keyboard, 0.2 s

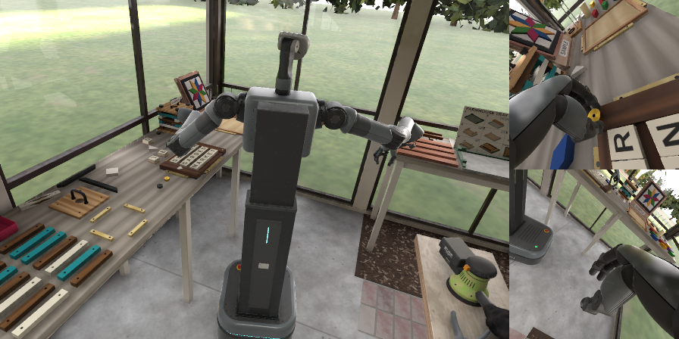R 776 806 1538, 2 100 -1, -94 2 34, 44, tips 17 17 124, 26 77 125, 6 77 124, -13 40 67. L -307 848 1746, -1 100 -1, -9 -1 -100, 20, tips 17 -30 123, 25 -66 124, 6 -66 124, -13 -42 58. Base. Camera 1744, 4 51 86, 100 -8 0

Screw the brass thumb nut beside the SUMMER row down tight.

R> x1 L> e22 x15
